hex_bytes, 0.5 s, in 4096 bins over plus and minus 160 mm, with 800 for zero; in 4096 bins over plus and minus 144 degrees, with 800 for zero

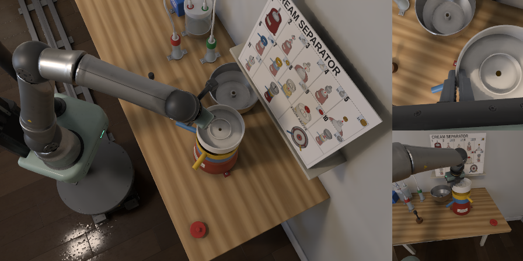R 15 890 383, 26 92 31, 75 1 -66, 4. Base. Camera 1934, -1 94 35, 100 1 0

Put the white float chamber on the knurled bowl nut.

77A7F88D17FD7FB7FFFFF800800800
